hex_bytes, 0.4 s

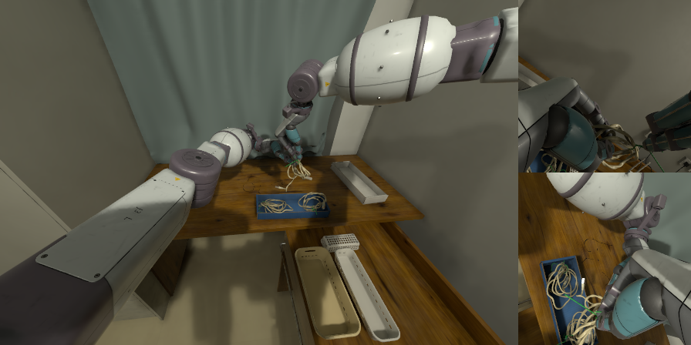R 137 315 552, 42 90 -12, -56 36 75, 0, tips 20 51 154, 25 64 155, 9 56 79. L 139 374 605, 40 23 -89, -91 5 -40, 0, tips 23 -51 151, 30 -67 153, 6 -67 151. Base. Head 0 36. Camera 750, 0 58 81, 100 0 0

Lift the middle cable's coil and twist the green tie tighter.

7E17F38047E586F976FF68008008008008008008008008007FD7F67ED8D08267F9FFD800800800800800800800800800800800800800800
